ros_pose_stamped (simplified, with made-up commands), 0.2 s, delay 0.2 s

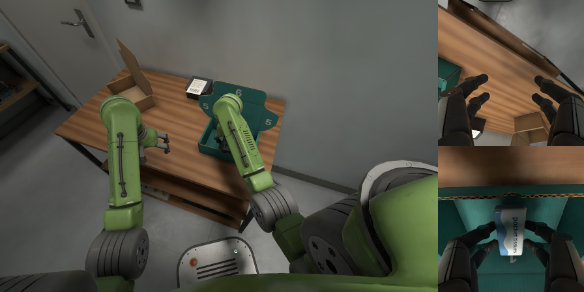R 531 -156 847, 19 -12 -97, 53 85 0, 44, tips 18 -31 146, 18 29 146, -18 29 146, -18 -31 146. L 502 149 931, 26 0 -97, 2 100 0, 78, tips 18 47 146, 18 -47 146, -18 -47 146, -18 47 146. Base. Head -12 56. Camera 102 -15 1481, 54 -12 -83, -21 -98 0
right_pose: {position: {x: 0.5314, y: -0.1560, z: 0.8472}, orientation: {x: 0.273, y: 0.955, z: -0.032, w: 0.109}}
right_gripper: {position: 0.0441}
right_thumb: {thumb_x: 0.0180, thumb_y: -0.0308, thumb_z: 0.1459}
right_index: {index_x: 0.0184, index_y: 0.0293, index_z: 0.1457}
right_middle: {middle_x: -0.0184, middle_y: 0.0293, middle_z: 0.1458}
right_ring: {ring_x: -0.0184, ring_y: -0.0308, ring_z: 0.1460}
left_pose: {position: {x: 0.5017, y: 0.1492, z: 0.9310}, orientation: {x: 0.011, y: 0.992, z: 0.001, w: 0.129}}
left_gripper: {position: 0.0784}
left_thumb: {thumb_x: 0.0180, thumb_y: 0.0474, thumb_z: 0.1464}
left_index: {index_x: 0.0184, index_y: -0.0470, index_z: 0.1465}
left_middle: {middle_x: -0.0184, middle_y: -0.0469, middle_z: 0.1465}
left_ring: {ring_x: -0.0184, ring_y: 0.0473, ring_z: 0.1463}
base: {forward: 0.0000, left: 0.0000, turn_left: 0.000}
head: {pan: -0.214, tilt: 0.980}

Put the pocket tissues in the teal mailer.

right_pose: {position: {x: 0.5313, y: -0.1554, z: 0.8539}, orientation: {x: 0.273, y: 0.955, z: -0.032, w: 0.109}}
right_gripper: {position: 0.0661}
right_thumb: {thumb_x: 0.0180, thumb_y: -0.0437, thumb_z: 0.1460}
right_index: {index_x: 0.0184, index_y: 0.0433, index_z: 0.1457}
right_middle: {middle_x: -0.0184, middle_y: 0.0438, middle_z: 0.1458}
right_ring: {ring_x: -0.0184, ring_y: -0.0442, ring_z: 0.1460}
left_pose: {position: {x: 0.5017, y: 0.1492, z: 0.9311}, orientation: {x: 0.011, y: 0.992, z: 0.001, w: 0.129}}
left_gripper: {position: 0.0789}
left_thumb: {thumb_x: 0.0180, thumb_y: 0.0476, thumb_z: 0.1464}
left_index: {index_x: 0.0184, index_y: -0.0473, index_z: 0.1465}
left_middle: {middle_x: -0.0184, middle_y: -0.0472, middle_z: 0.1465}
left_ring: {ring_x: -0.0184, ring_y: 0.0476, ring_z: 0.1463}
base: {forward: 0.0001, left: 0.0001, turn_left: 0.000}
